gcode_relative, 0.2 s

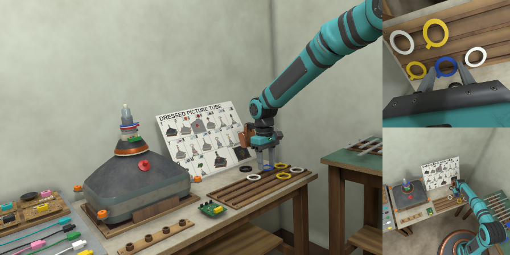R 630 -29 40, 0 0 -100, -14 99 0, 52. Camera -206 680 433, 88 -43 -20, -45 -89 -10

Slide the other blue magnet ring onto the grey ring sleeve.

G91 G1 X5.0 Y25.3 Z34.0 A0.0 B0.0 C-2.7 S43.8
